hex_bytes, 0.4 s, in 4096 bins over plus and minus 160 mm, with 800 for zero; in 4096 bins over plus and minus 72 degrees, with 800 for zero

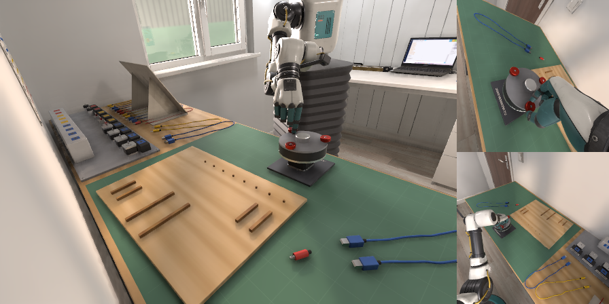R 166 282 635, 0 100 0, -16 0 -99, 9, tips 11 30 124, 16 63 125, 7 44 70, -10 40 62, -21 39 56. Base. Camera 387, -4 48 88, 100 9 0

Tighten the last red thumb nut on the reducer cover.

7FE8067F57FD80C924FFF8148048068008008008018027C880280C7CD7FA7FD7EC800800800
